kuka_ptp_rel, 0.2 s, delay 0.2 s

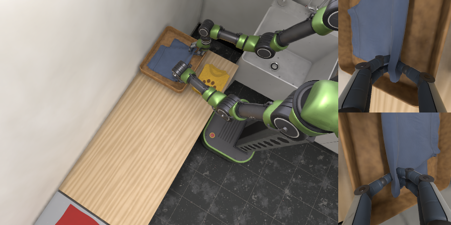R joints -1 14 68 10 -96 -5, 579 -165 64, 43 21 -88, 90 0 44, 4, tips 0 -10 143, 12 11 145, -12 11 144. L joints -17 18 62 13 -91 8, 581 34 64, 43 -22 -88, -90 1 -45, 3, tips 0 9 142, 12 -11 145, -12 -12 145. Torso joints 788. Base. Camera 347 544 1373, 12 -20 -97, -87 -50 0

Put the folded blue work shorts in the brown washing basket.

R: PTP_REL {A1 0.23, A2 0.18, A3 -0.38, A4 0.39, A5 -0.12, A6 -0.27}
R: GRIP(0.0)
L: GRIP(0.0)
